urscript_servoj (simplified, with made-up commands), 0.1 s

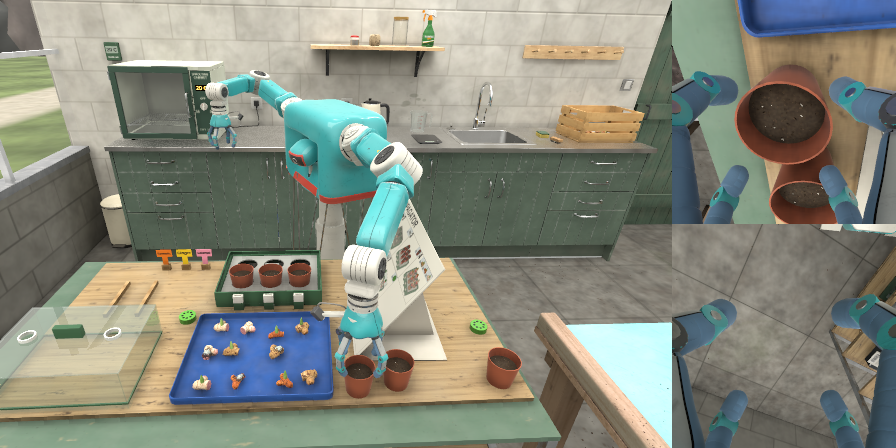R joints 72 101 -62 128 107 -87 -6, 326 -395 246, 0 -1 -100, 64 77 0, 80, tips 0 -46 123, 46 0 123, 0 47 123, -47 0 123. L joints 56 94 -96 51 -56 58 -112, 326 795 89, 6 12 -99, 28 -95 -10, 77, tips 0 45 123, 45 0 123, 0 -45 123, -45 0 123. Torso joints 539. Base. Camera 646 1293 692, -41 -79 -45, -89 45 2
right: servoj([1.2617, 1.7699, -1.0835, 2.2265, 1.8657, -1.5234, -0.1026])
right: rq_move(94)
right: set_thumb([0.000, -0.046, 0.123])
right: set_index([0.046, 0.000, 0.123])
right: set_middle([0.000, 0.047, 0.123])
right: set_ring([-0.047, 0.000, 0.123])
left: servoj([0.9817, 1.6321, -1.6764, 0.8878, -0.9861, 1.0172, -1.9488])
left: rq_move(99)
left: set_thumb([0.000, 0.045, 0.123])
left: set_index([0.045, 0.000, 0.123])
left: set_middle([0.000, -0.045, 0.123])
left: set_ring([-0.045, 0.000, 0.123])
set_torso([0.539])
set_base([0.000, 0.000, 0.0000])

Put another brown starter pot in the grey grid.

right: servoj([1.2611, 1.7722, -1.0835, 2.2273, 1.8661, -1.5223, -0.1041])
right: set_thumb([0.000, -0.047, 0.123])
right: set_index([0.047, 0.000, 0.123])
right: set_middle([0.000, 0.046, 0.123])
right: set_ring([-0.046, 0.000, 0.123])
left: servoj([0.9298, 1.5833, -1.6755, 0.8487, -0.9604, 0.9704, -1.9537])
left: rq_move(116)
left: set_thumb([0.000, 0.040, 0.123])
left: set_index([0.040, 0.000, 0.123])
left: set_middle([0.000, -0.040, 0.123])
left: set_ring([-0.040, 0.000, 0.123])
set_base([0.000, 0.000, 0.0002])
